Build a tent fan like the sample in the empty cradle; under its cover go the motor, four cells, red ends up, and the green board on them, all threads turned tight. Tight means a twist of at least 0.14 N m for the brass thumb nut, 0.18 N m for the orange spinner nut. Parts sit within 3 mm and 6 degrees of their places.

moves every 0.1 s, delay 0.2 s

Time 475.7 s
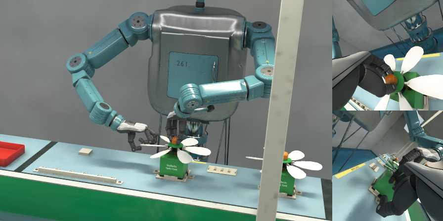C519 R492687688543590491588456482022t516521607i517573607m507543574e419627752 L517671674500600500530500404020t515470624i524434625m506436625e586610666

Lt500497499i499503499m500501499
L501500500t500498499i499502499m500499500
hold
Lm500501500
Lt500499500i500501500m500501500
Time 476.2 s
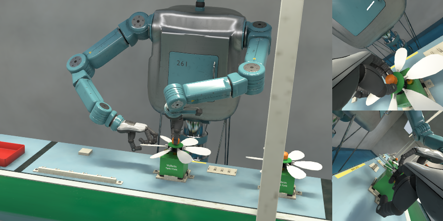C519 R492687688543590491588456482022t516521607i517573607m507543574e420627752 L518671674500600501499501400022t515471624i524434625m506435625e580608667

L500500500500497500500t500500501i500499500m500500499
L500500500500480500500t500501500m500499500
L500500499500460500500t500501500i500498500m500498500
L502500500500449500500e551504499
L501500500500447500500
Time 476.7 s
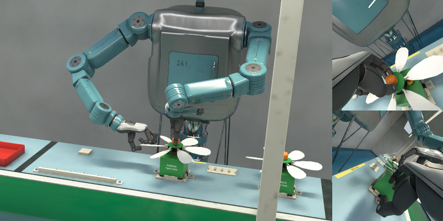C519 R491687688543590491588456482022t516521607i517573607m507543574e420627752 L517671674500600500518500402024t515473624i524433625m506435625e587610666

L500500501500447500500i500501500
L500500501500448501500i500501500
L501500501500451501500t500501500i500500501m500499500e533502507
L500500501500454501500i500499500
L500500502501454500500
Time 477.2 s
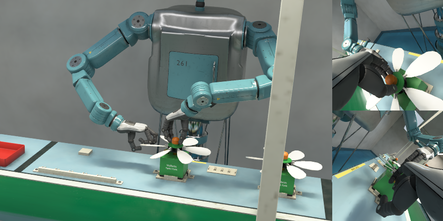C519 R492687688543590491588456482022t516521607i517573607m507543574e420627752 L518671674500600499590499457025t515473624i524433625m506433625e610610667

L499500501500453501500
L499500500500451501500
L499499499500448501500
L499499498499446500500t501501500
L499500499499445500500
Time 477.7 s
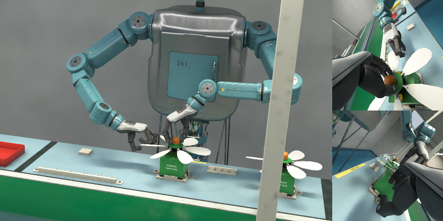C519 R492687688543590491588456482022t516521607i517573607m507543574e420627752 L518671675500600500592500539027t514474624i524432625m506432625e612623674

L499500500499446500500e456530517
L500501500500446499500
L500500499500452499500
L500500501500471499500
hold
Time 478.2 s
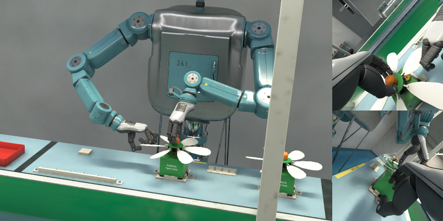C519 R492687688543590491588456482022t516521607i517573607m507543574e420627752 L517671674499600500521500598028t515475624i524432625m506432625e592638685

hold
hold
Lt500499500
L500500499500504499500i500499500
L500501499500522499500t500495499i500501500m500502500e520490488
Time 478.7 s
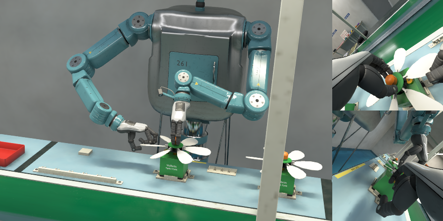C519 R492687688543590491588456482022t516521607i517573607m507543574e420627752 L518671675500600500504500600028t515475624i524432625m506432625e589639686

L500501499500542499500t500498500
L501500500500552500500t500498500i500501500m500501500
L501500500501554500500t500493498i500502499m500502499e547471482
L501500500501554500500t501487497i499505499m500505498
L501499500501554501500t501486496i499506499
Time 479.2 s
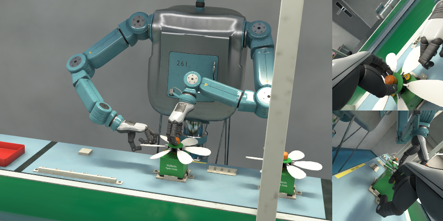C519 R492687688543590491588456482022t516521607i517573607m507543574e420627752 L518671674501600499559500581024t516472624i524433625m506434625e605630677

L501500501501554501500i499507499m500506499
L500500500501554501500t500489497i499508498m500506498e506455477
L500499499501550500500
L500499497501545500500
L500500498500544500500
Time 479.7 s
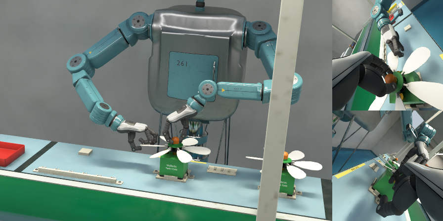C519 R492687688543590491588456482022t516521607i517573607m507543574e420627752 L518671675501600499600499497019t516469623i523433625m506435624e612610667

L500499499500546501500
L499499501501549501500
L499499501501552500500
L499499501500554500500
L499499500500555500500t497488496m500504499e447495501
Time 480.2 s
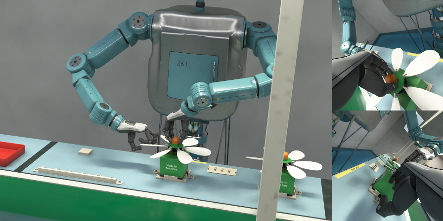C519 R492687688543590491588456482022t516521607i517573607m507543574e419627752 L518671674500600500565500424019t518469624i523433625m506436624e597609665

Rm499501500 L500499500500546500500
L501499500500526500500
Lt494489497m501503499
hold
hold
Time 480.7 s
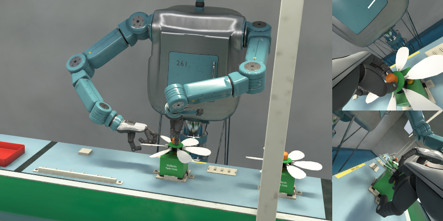C519 R491687688543590491588456482022t516521607i517573607m506544574e419626752 L517671674499600501500501400019t520469624i523433625m505437624e580607666

Lt494491497i500506498m501502499
L501500500499497500500t497496499i500503500m500501500
Rm501499500 L501500500499479500500t500501500i499500500m500499500
L502500500500459499500t500501500i499499500e541502496
L502500500500448500500t501502500i500498500m500498500
L501500500500446500500i500499500
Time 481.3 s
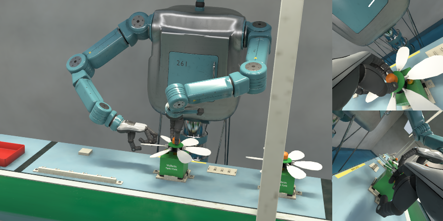C519 R491687688543590491588456482022t516521607i517573607m506544574e420627752 L517671674499600499519499402022t519471624i524432625m505436625e588608665

L500500501501448501500t501500500
L500500501500451501500i500501500e536493503
L501500501500455501500i500502500
L500499501500457501500e522503506
L500500502501458501500
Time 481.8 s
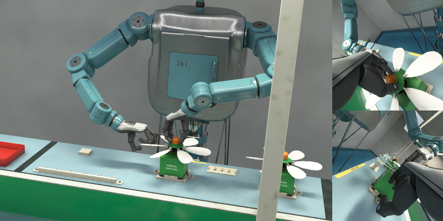C519 R492687688543590491588456482022t516521607i517573607m507543574e420626752 L518671674501600498590499456024t520472624i523431625m505434625e608606665

L500500501501456501500
L499500500500452500500
L499499499499448500500
L499499499499447500500
L499500499499446500500m500502499
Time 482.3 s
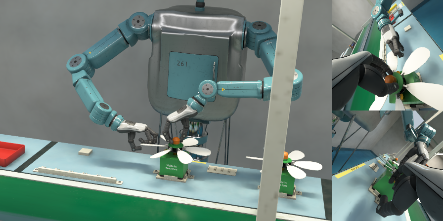C519 R492687688543590491588456482022t516521607i517573607m507543574e420627752 L518671675501600500594499534024t520472624i523433625m505434625e612619671

L499500499499446500500e459531516
L499500500499446500500m500501500
L500500500500448500500
L500501501500465499500e466514512
L500501501500485498500t500499499
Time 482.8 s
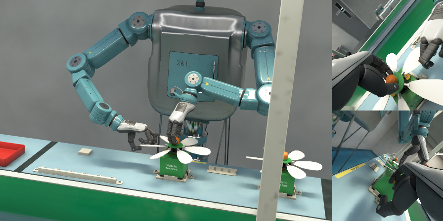C519 R492687688543590491588456482022t516521607i517573607m507543574e420626752 L517671674499600500526500597023t520472624i523433625m505435624e593635682

hold
hold
L500500500
Lt495503501i500504500m501504500
L500500499500501500500m501499500
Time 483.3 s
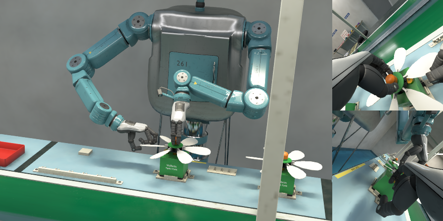C519 R492687688543590491588456482022t516521607i517573607m507543574e419627752 L518671675501600500504500600023t520472623i523433625m505435625e588636683

Li500505500
L500500500500501501500t499496500i500501500m500501500
L500500500500509501500t501485496i499506498m500507498
L500500500500525500500t501483495i499507497m500509497
L501500500500539500500i499508497
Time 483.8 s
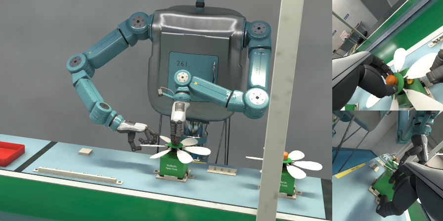C519 R491687688543590491588456482022t516521607i517573607m507543574e419627752 L517671674500600500510500600021t516473624i523436626m506436625e590636682

L501500500500544500500t500483495i499510497m499508497e540477484
L500500500500545500500t500480494i499513496m499508497
L500500501500545500500t498477492i498515495m500508497
L500499501501537501500t496474490i498518494m500507497
L499499501501520501500t494472488i497519493m500508496
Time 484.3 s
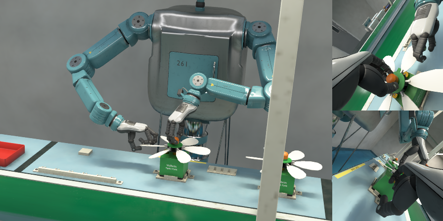C519 R492687688543590491588456482022t516521607i517573607m507543574e420627752 L518671674501600499575500566017t522470624i524435625m505441623e608625674

Lt492473489i497520493
Rm499501500 Lt491473489m501508496
hold
L499499500500500500500t495479492i498516495m501506497
Rm500500501 L499499501500494500500t496491498i499506499m500502499e496501500
L499499501500486501500t499500500i500499500m499500500
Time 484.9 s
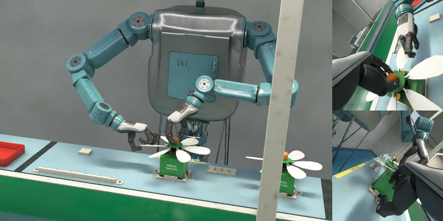C519 R492687688543590491588456482022t516521607i517573607m506544574e420627752 L518671674500600499585500553016t524469624i524434626m505442623e611622673

L499500501500483501500t500501500m499499500
L499500500500485500500t500501500i500498500m500498500
L499500500500490500500t501502500i500498500m500497500
Lt500503500i499496500m500496500
Li500498500m500496500
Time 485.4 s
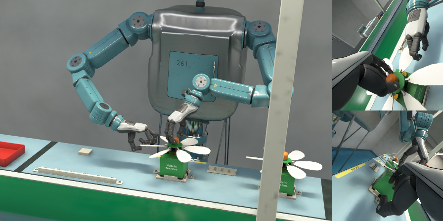C519 R492687688543590491588456482022t516521607i517573607m506544575e420626752 L518671674500600499571501571022t523472624i524432626m504439624e607626675

Lm500498500
Lt497501500i500501500m501496501
Lt495501500
Lt494501500m502496501
Lt495500501i500502500m502498501
L501499499501500499500t497497500i500504499m501501500
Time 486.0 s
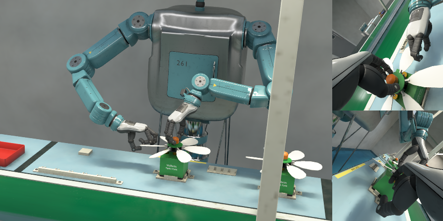C519 R492687688543590491588456482022t516521607i517573607m506544575e420626752 L518671674500600499570501571028t520475624i524430626m505433624e607626675

Lt498499500m500501500
Lt499498500
Lt500494499i499503500m500502500
Lt500496499i499502500m500501500
Li500503500m500501500
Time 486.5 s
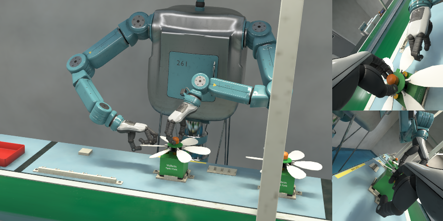C519 R492687688543590491588456482022t516521607i517573607m506544575e420626752 L518671674500600500570500571025t515473624i524433625m506433625e607626675

Li500504499m500501500
hold
Li499503500
Lt500499500i500501500
Lt500501500i500499500m500499500
Li500498500m500498500
Lt500502500i500498500m500497500
hold
Li500498500
Li500499500m500499500
Lt500501500
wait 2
Lt500497500i500504499m500503500
Lm500501500
Lt500499500
Lt500499500i499500500
Lt500497499i499502500m500502500
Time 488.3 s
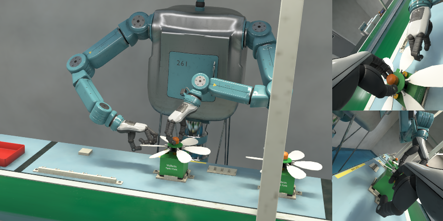C519 R492687688543590491588456482022t516521607i517573607m506544575e420626752 L518671674500600500570500571024t515473624i524433625m506433625e607626675

Lm500501500
Lm500501500
Lm500501500
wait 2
Lt500499500i500501500
Lt500499500i500501500m500499500
Lt500501500i500499500m500498500
Lt500501500i500498500
Lt500501500
Lm500499500
Lm500499500
R500499501 L500499500t500502500i500498500m500497500
R503494505 L500492500t500508500i500494499m500493500
R506488510 L501484500i500494500
R506483512 L505481498
R502481510e490486504 L512483496m500498500
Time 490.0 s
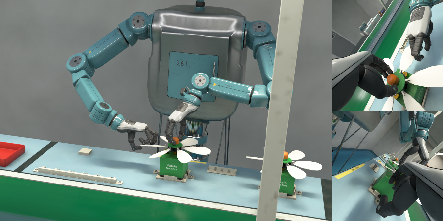C519 R492686690543590491588456482022t516521607i517573607m506544575e418625753 L518668674500600500570500571035t515478624i524428625m506428625e607625674

R492478503 L524486491e525486497
R481476496501499501500 L535488487e538483501
R471473488502499509500 L543490484e547481507
R465471484503500518500 L547492482e551479513
R464471482504500526500 L549494482e551477518
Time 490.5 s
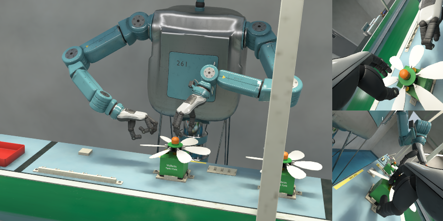C519 R488675692541591492589458482022t516521607i517573607m506544575e412616754 L529661669500600500570500571042t515481624i524425626m506425625e621617674

R463473482505500528500 L549494482
R462475481503500522500 L549495481
R463477482502500513500 L549496482
R469482486 L547496483
R478487490 L543497484
